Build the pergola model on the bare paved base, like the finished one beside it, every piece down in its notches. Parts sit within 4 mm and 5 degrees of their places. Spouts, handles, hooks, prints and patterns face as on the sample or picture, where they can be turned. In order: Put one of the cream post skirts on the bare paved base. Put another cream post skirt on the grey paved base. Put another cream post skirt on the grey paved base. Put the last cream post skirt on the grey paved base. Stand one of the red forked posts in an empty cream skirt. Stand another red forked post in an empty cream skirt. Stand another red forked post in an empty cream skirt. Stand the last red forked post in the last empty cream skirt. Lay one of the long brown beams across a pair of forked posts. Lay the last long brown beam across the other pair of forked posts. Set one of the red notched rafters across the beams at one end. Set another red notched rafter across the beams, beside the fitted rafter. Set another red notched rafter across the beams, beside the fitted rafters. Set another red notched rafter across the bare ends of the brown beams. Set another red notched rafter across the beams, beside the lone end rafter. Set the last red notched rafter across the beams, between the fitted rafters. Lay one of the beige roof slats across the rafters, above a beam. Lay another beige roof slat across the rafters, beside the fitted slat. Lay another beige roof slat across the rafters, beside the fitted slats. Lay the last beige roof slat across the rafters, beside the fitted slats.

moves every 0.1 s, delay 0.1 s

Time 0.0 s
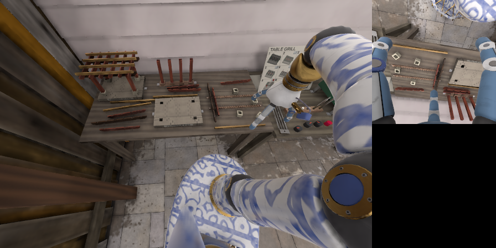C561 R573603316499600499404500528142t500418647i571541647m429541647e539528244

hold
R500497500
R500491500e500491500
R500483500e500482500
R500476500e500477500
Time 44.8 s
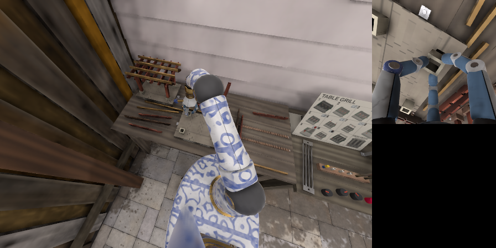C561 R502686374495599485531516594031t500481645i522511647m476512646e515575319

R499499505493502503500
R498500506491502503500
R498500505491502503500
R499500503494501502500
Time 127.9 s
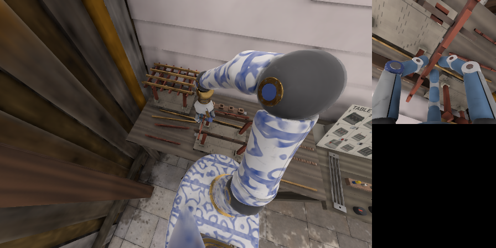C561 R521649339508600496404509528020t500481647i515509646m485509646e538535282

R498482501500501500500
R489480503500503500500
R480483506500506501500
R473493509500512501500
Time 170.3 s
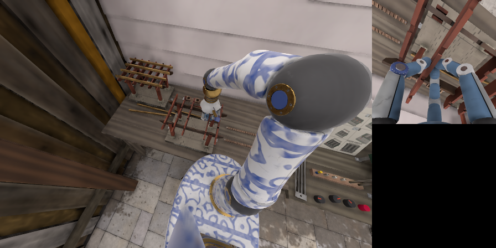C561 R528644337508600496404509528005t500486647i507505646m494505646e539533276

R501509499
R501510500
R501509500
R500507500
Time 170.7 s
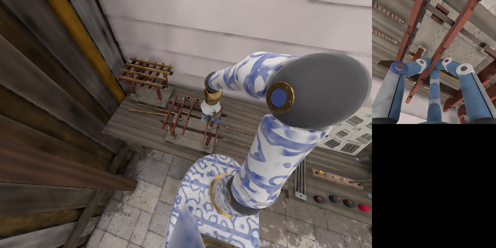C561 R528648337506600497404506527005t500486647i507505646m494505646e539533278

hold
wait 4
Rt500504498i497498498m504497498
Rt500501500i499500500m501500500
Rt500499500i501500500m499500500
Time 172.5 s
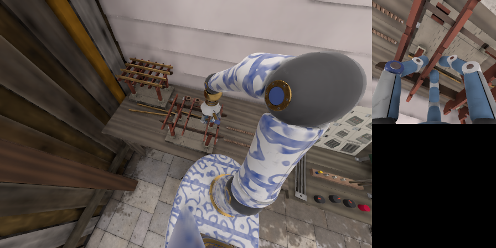C561 R528648337506600497404506527021t500481647i516509646m484510647e539534278

R504472520500505501500
R507475531500509501500
R508481537500514500500
R509486539501518500500
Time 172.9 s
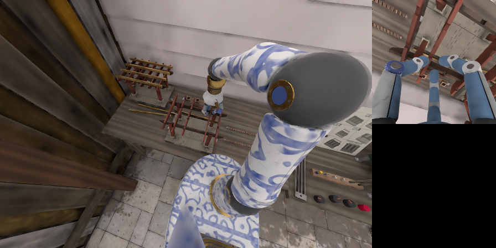C561 R530638346505600497407506536022t500481647i516509646m484510647e540533278

R509489539501519500500
R509492539501519501500
R507494539501519501500
R506500539501518500500
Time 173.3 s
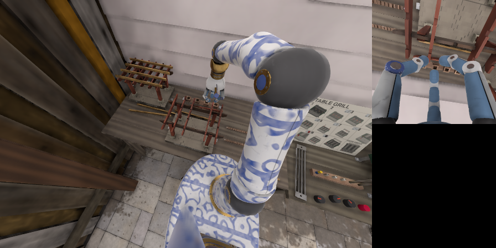C561 R534634363503600496421505561022t500481647i516509646m484510647e540538289

R504508538501518500500
R503516536501519500500
R503521533502519501500
R504525531502519501500
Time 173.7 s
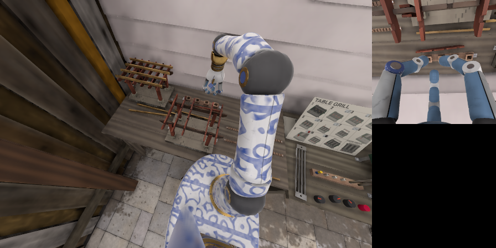C561 R535638378502600495440505580022t500481647i516509646m484510647e539547302

R505527529502519500500
R504530526501518500500e494527524
R503534521501518500500
R502537515502519500500
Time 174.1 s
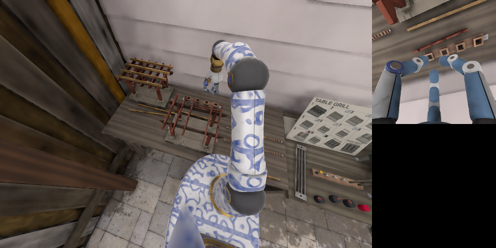C561 R537649390501600496463504593022t500481647i516509646m484510647e538559314

R502539511502519500500
R502539508502519500500
R501540506502518500500
R501540504501518500500
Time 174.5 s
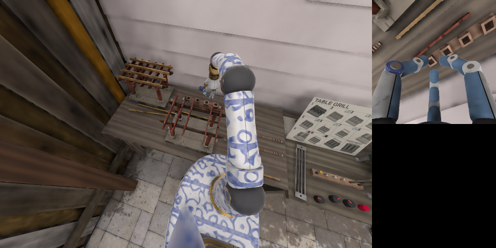C561 R537664394500600497487503599022t500481647i516509646m484510647e536569321

R500540503501519500500
R500540503501517500500
R500540501501514500500
R501536500501509500500
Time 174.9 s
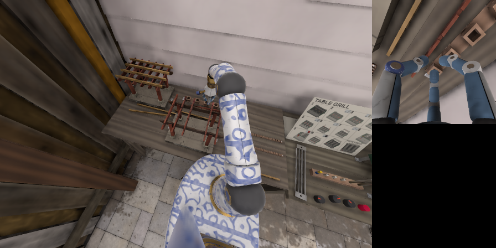C561 R537683396500600498516502599022t500481647i516509646m484510647e535579326

R500528500501505500500
R500516500
R500507500
hold
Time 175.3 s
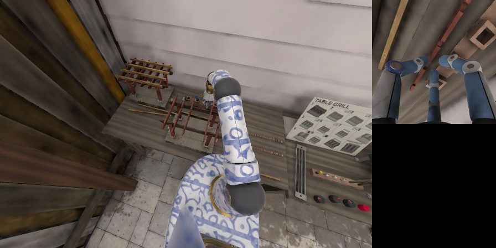C561 R537693396500600499522501597022t500481647i516509646m484510647e534586328

hold
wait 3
R500499499
hold
hold
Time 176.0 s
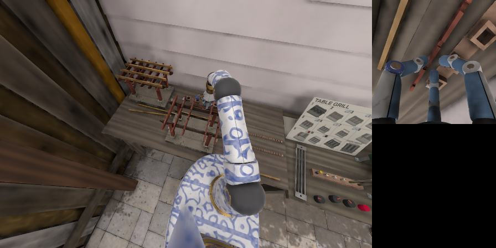C561 R537693396500600499522501598022t500481647i516509646m484510647e534586328

hold
R500508500t500496500i504502500m496502500
R500516501
R500519501
R500516501
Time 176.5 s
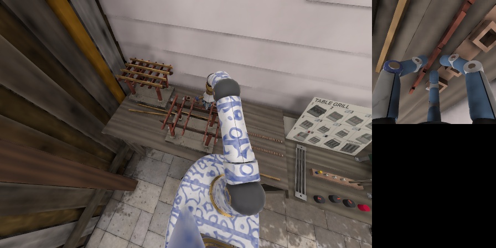C561 R537696396500600499522501598025t500479647i518510646m483511647e534588329

R500510500
hold
hold
hold
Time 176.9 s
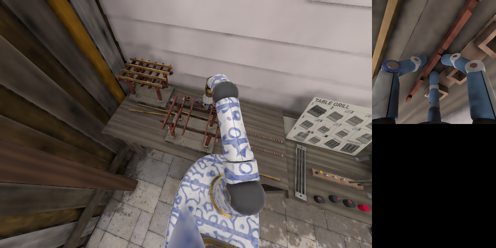C561 R537701396500600499522501598030t500477647i520511646m480512647e534592330

Rt500505500i496498500m504497500
hold
Rt500505500i496498500m504497500
Rt500505500i496498500m505497500
Rt500505500i496498500
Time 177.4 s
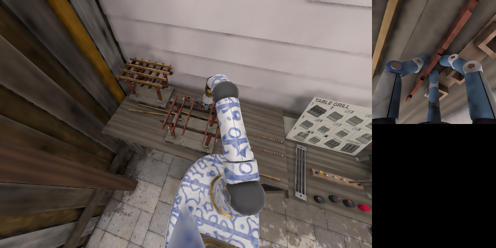C561 R537701396500600499522501598022t500482647i517510646m484509647e534592330

Rt500505500i496498500m505497500
Rt500505500i496498500m505497500
Rt500501500i496497500m501499500
Rt500500499i495497500m500500499
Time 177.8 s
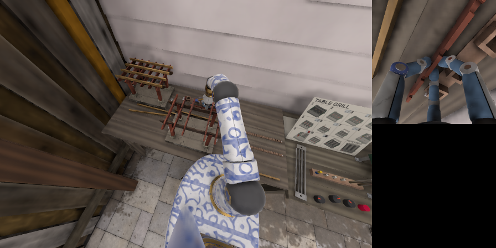C561 R537701396500600499522501598013t500486647i513508647m488507647e534592330

Ri495497500
Ri494496499
Rt500504499i497498498m503498499
Rt500508497i494496496m507495497
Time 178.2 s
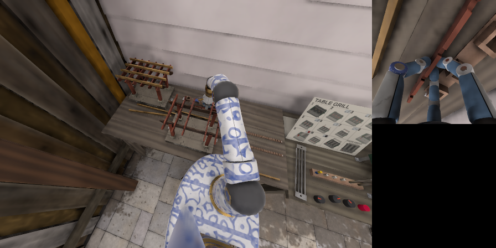C561 R537701396500600499522501598011t500485647i509506648m488507647e534592330

Rt500509496i494495495m509494496
R500495500m507495496
R500487500i495493496m505495497
R500476500500499500500m504495498
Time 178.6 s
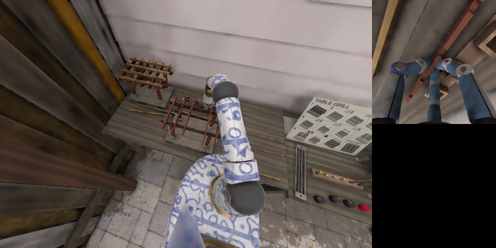C561 R537701396500600499522501598005t500487647i507506646m492506645e534591330

R500464500500497500500
R500455500500492500500i494494496m506495497
R500449500499487500500
R500447500499483500500
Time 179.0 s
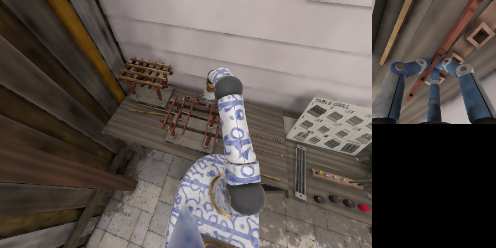C561 R537687396500600499517500599005t500487647i507506646m492506646e535582327

R500447499498482500500
R499448498498481500500
R498448498498481500500
R497448497499481500500
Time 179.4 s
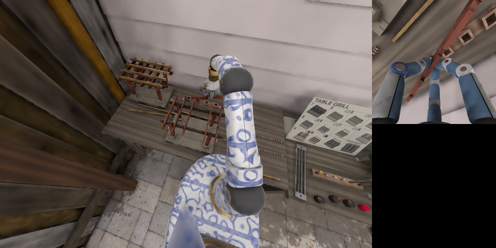C561 R537665396500600498491502600005t500487647i507506646m493506646e537571322

R496448496499481500500
R494449493498481499500
R491451491498481499500
R486454487499481499500
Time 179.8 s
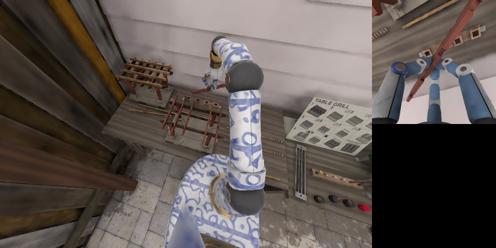C561 R535643394501600497464503593005t500487647i507506646m493506646e537562316

R482459481499482500500
R476470474498482500500e489478477
R470485468498482499500e487477474
R466496464499482499500
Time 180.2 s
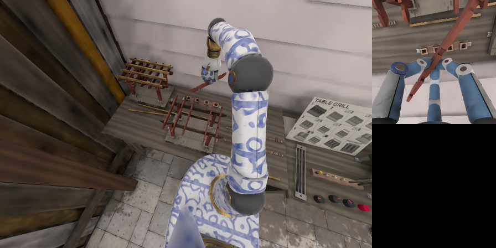C561 R528626386503600496440505580005t500487647i507506646m493506646e535553308

R466501461499481499500
R470502458498481499500
R477503455498481499500
R488503452499481499500
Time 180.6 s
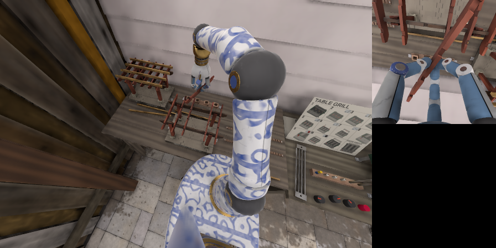C561 R515626370506600496421507561005t500487647i507506646m493506646e532543296

R498503449499481499500
R505509452499483499500
R506520460498486500500
R506528471498490500500
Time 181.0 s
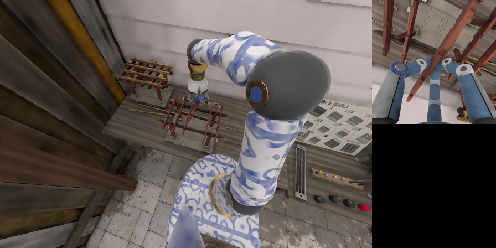C561 R513628350508600498408508537005t500487647i507506646m493506646e534535281

R503532483499495500500
R501529492500498500500
R500522497
R500514499
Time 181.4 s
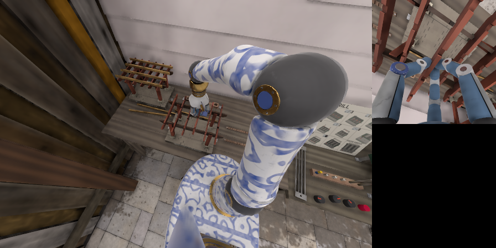C561 R515641341508600498404508528005t500487647i507506646m493506646e535534279

hold
hold
hold
R501503501501500500500
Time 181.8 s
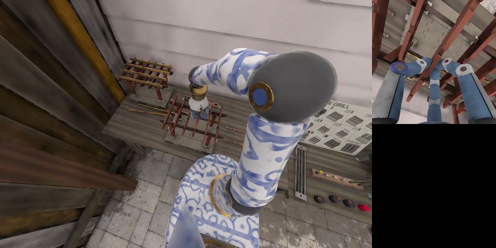C561 R514644341508600497404509528005t500487647i507506646m493506646e534535281

R502506501503500501500
R501509500
R500510499
R500510500
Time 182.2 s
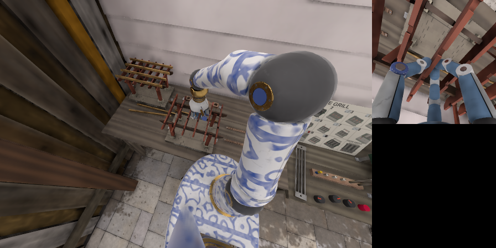C561 R515647341507600500404507528005t500487647i507506646m493506646e534535281

R500508500
hold
hold
hold
Rt500506498i495496497m503496498
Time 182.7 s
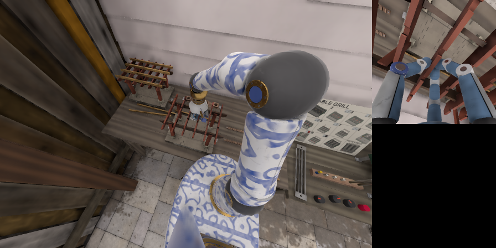C561 R515650341507600500404507528005t500487647i507506646m493506646e534536283

Rt500502499i498499499m501499499
Rt500499500i501500500m499500500
Rt500499500i501501500m499501500
Rt500498500i502501500m498501500
Rt500498500i503501500m498501500
Rt500495499i507503500m493503500
Ri507503500
Rt500498500m494502501
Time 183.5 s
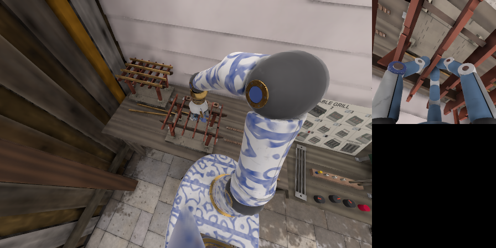C561 R515650341507600500404507528013t500483647i510508646m490508646e534536283

Ri504501501
R501498500t500501500
R500490500
R499481501500501500500
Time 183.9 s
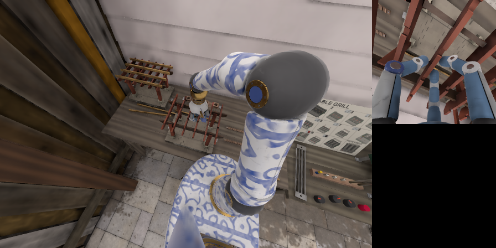C561 R515650341507600500404507528022t500480647i516510646m484510647e534536282

R494473505500505500500
R489471511500510500500
R484476515500514500500
R482483517500517501500
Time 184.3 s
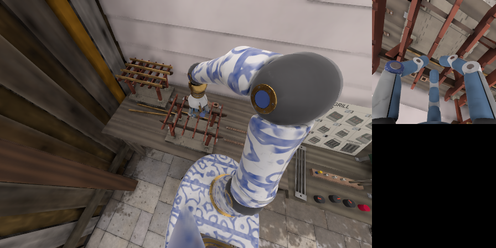C561 R512640343507600500407507535022t500481646i516510647m484510647e534534279

R481488518500518501500
R481491519500519501500
R480493519500519501500
R480493519501518501500
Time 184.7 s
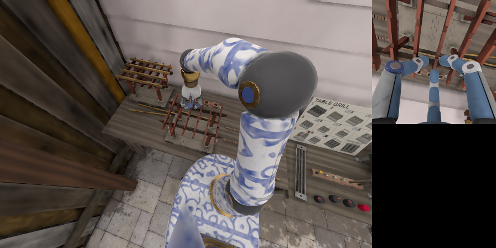C561 R506634349507600498417506555022t500481646i516510647m484510647e530537284

R480494519501518501500
R480495519501518501500
R480496519501518501500
R480496519501519501500
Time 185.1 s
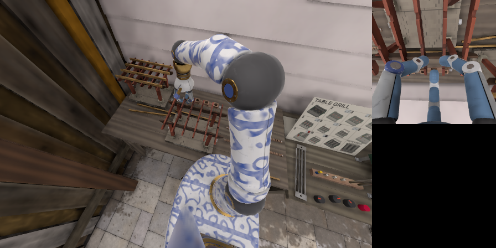C561 R497632357505600497435506575022t500481646i516510647m484510647e526541291

R479497519501519501500
R479498519501518501500
R479500519501518501500
R480500519501518501500
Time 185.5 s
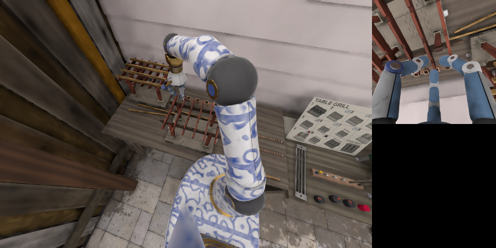C561 R487630366503600497460504592022t500481646i516510647m484510647e520548297

R480501519502518501500
R480502519502519501500
R479503519501519501500
R479504520501518501500
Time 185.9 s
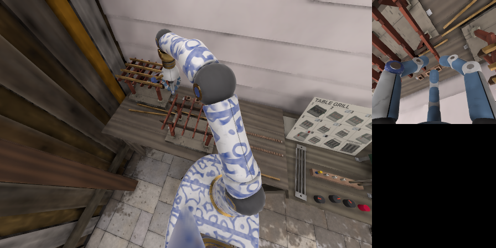C561 R478630374502600498486502599022t500481646i516510647m484510647e513556304

R479507520502517501500
R480510519502515501500
R485514514501510500500
R491515508
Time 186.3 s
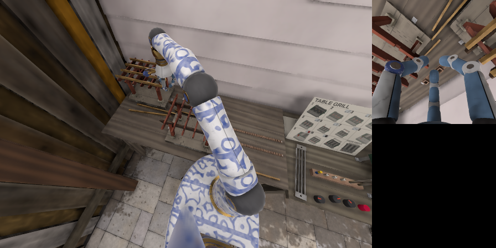C561 R469633382501600499511501599022t500481646i516510647m484510647e507569311

R496510503
hold
hold
hold
